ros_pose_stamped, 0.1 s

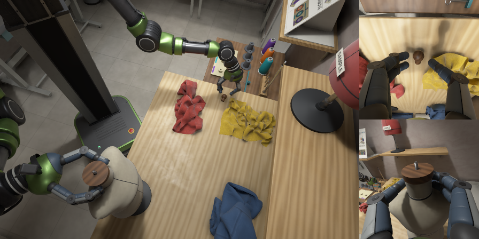R 701 4 457, 53 84 -13, 84 -54 0, 46, tips 0 -33 145, 12 29 146, -12 32 146. L 486 653 53, 12 -15 -98, 80 60 0, 39, tips 0 28 145, 12 -28 146, -12 -28 146. Camera 862 104 926, -37 25 -89, 52 86 3
right_pose: {position: {x: 0.7005, y: 0.0037, z: 0.4566}, orientation: {x: -0.660, y: -0.361, z: -0.578, w: 0.318}}
right_gripper: {position: 0.0463}
right_thumb: {thumb_x: 0.0000, thumb_y: -0.0328, thumb_z: 0.1451}
right_index: {index_x: 0.0115, index_y: 0.0290, index_z: 0.1459}
right_middle: {middle_x: -0.0115, middle_y: 0.0321, middle_z: 0.1458}
left_pose: {position: {x: 0.4863, y: 0.6527, z: 0.0530}, orientation: {x: 0.448, y: 0.889, z: -0.042, w: 0.087}}
left_gripper: {position: 0.0388}
left_thumb: {thumb_x: 0.0000, thumb_y: 0.0276, thumb_z: 0.1450}
left_index: {index_x: 0.0115, index_y: -0.0284, index_z: 0.1462}
left_middle: {middle_x: -0.0115, middle_y: -0.0282, middle_z: 0.1463}

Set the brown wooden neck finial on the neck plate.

right_pose: {position: {x: 0.7005, y: 0.0039, z: 0.4559}, orientation: {x: -0.661, y: -0.359, z: -0.576, w: 0.319}}
right_gripper: {position: 0.0315}
right_thumb: {thumb_x: 0.0000, thumb_y: -0.0111, thumb_z: 0.1398}
right_index: {index_x: 0.0115, index_y: 0.0100, index_z: 0.1405}
right_middle: {middle_x: -0.0115, middle_y: 0.0107, middle_z: 0.1395}
left_pose: {position: {x: 0.4917, y: 0.6465, z: 0.0256}, orientation: {x: 0.447, y: 0.889, z: -0.043, w: 0.083}}
left_gripper: {position: 0.0411}
left_thumb: {thumb_x: 0.0000, thumb_y: 0.0300, thumb_z: 0.1450}
left_index: {index_x: 0.0115, index_y: -0.0278, index_z: 0.1464}
left_middle: {middle_x: -0.0115, middle_y: -0.0292, middle_z: 0.1463}
